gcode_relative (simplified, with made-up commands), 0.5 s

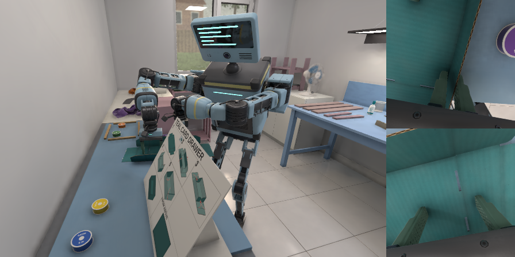R 532 -248 26, 0 0 -100, 63 -78 0, 80. L 377 -181 49, 0 -1 -100, -78 -63 1, 13. Base. Camera 1154 383 509, -79 -48 -38, -53 85 1

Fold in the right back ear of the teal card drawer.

T1 G91 G1 X0.0 Y0.0 Z0.0 A0.0 B0.0 C0.0 S80.3
T2 G91 G1 X-14.1 Y10.8 Z34.8 A0.0 B0.3 C0.0 S28.5
